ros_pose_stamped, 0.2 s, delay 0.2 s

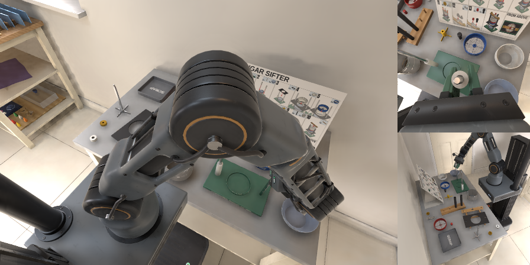R 347 -320 204, 64 34 -69, 47 -88 1, 20. Base. Camera -36 -217 741, 57 25 -78, 45 -89 5
pose: {position: {x: 0.3468, y: -0.3205, z: 0.2038}, orientation: {x: -0.892, y: -0.227, z: -0.380, w: 0.092}}
gripper: {position: 0.0198}
base: {forward: 0.0000, left: 0.0000, turn_left: 0.000}

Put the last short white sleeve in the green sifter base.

pose: {position: {x: 0.3467, y: -0.3205, z: 0.1179}, orientation: {x: -0.893, y: -0.226, z: -0.379, w: 0.090}}
gripper: {position: 0.0000}
